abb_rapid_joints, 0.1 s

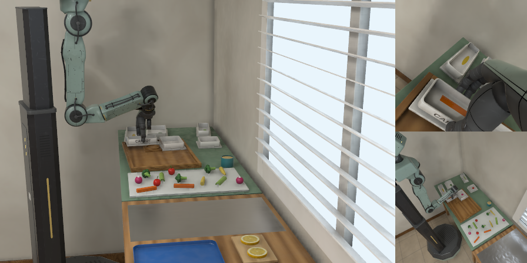R joints 14 -10 119 39 -106 -78, 381 52 59, -2 0 -100, 23 97 0, 57, tips 20 17 149, 31 93 150, 9 93 150, -14 52 68. Torso joints 767. Base. Camera -500 -2372 743, 43 87 -25, 90 -44 0
MoveAbsJ [13.8,-9.8,118.8,38.6,-106.0,-78.1], vmax, fine, tool0;
g_MoveTo 56.9;
Set_thumb [19.8,17.2,148.8];
Set_index [31.3,93.1,150.0];
Set_middle [8.7,93.3,149.6];
Set_ring [-14.1,52.1,67.7];
Set_torso [766.5];
Set_base [0.0,0.0,0.0];

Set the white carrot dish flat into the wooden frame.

MoveAbsJ [13.3,-10.0,118.4,38.4,-105.2,-78.2], vmax, fine, tool0;
g_MoveTo 42.3;
Set_thumb [20.6,33.1,146.8];
Set_index [30.6,84.7,149.1];
Set_middle [8.3,84.9,147.8];
Set_ring [-14.2,52.1,67.7];
